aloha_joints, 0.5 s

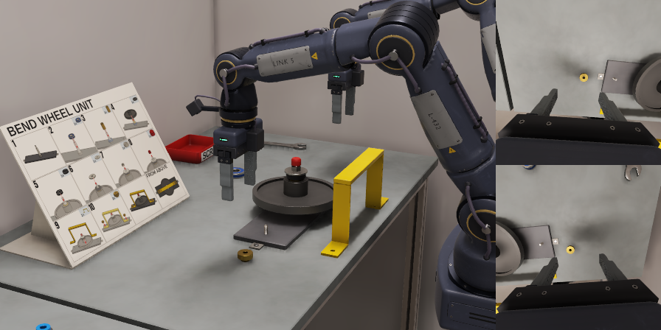R joints 0 26 0 79 -20 76 5, 513 -278 1023, 0 1 -100, 0 -100 -1, 80. L joints -1 26 -2 79 -20 75 4, 511 282 1022, 0 0 -100, 1 -100 0, 80. Torso joints 487. Base. Camera -116 1463 1527, 43 -84 -33, -89 -46 -1
[-0.013, 0.450, -0.035, 1.383, -0.343, 1.313, 0.075, 0.72, 0.006, 0.460, 0.003, 1.370, -0.354, 1.327, 0.083, 0.72, 0.487, 0.000, 0.000, 0.000]

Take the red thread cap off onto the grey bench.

[-0.012, 0.454, -0.035, 1.378, -0.343, 1.315, 0.074, 0.72, 0.005, 0.464, 0.002, 1.366, -0.355, 1.328, 0.085, 0.72, 0.487, 0.057, -0.039, 0.002]
